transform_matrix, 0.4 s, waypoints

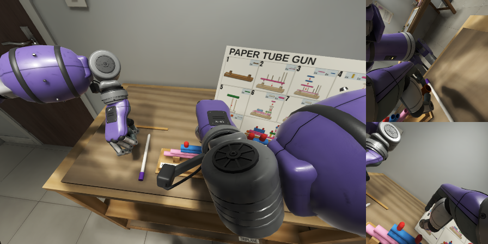R 410 109 164, 43 22 -88, 78 40 48, 13, tips 15 27 124, 15 67 125, 7 43 74, -10 41 66. L 329 284 73, 21 -32 -92, 93 36 8, 7, tips 17 -31 107, 18 -61 108, 7 -45 63, -10 -43 56. Base. Head 28 46. Camera 175 38 432, 61 33 -72, 47 -88 0
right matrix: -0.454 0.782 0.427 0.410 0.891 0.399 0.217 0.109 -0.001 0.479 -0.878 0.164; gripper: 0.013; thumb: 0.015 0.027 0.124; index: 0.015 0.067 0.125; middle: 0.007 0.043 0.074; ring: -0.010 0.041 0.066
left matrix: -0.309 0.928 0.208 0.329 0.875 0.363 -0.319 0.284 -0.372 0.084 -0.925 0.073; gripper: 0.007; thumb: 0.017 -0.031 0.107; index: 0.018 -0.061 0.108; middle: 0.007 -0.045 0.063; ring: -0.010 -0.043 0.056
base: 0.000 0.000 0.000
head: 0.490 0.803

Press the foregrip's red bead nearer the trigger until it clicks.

right matrix: -0.454 0.774 0.441 0.410 0.891 0.396 0.224 0.110 -0.001 0.494 -0.869 0.164; gripper: 0.017; thumb: 0.015 0.023 0.125; index: 0.015 0.072 0.125; middle: 0.006 0.044 0.076
left matrix: -0.309 0.928 0.208 0.328 0.875 0.363 -0.320 0.284 -0.372 0.084 -0.924 0.073; gripper: 0.000; thumb: 0.017 -0.035 0.105; index: 0.020 -0.052 0.104; ring: -0.010 -0.043 0.055
head: 0.487 0.803
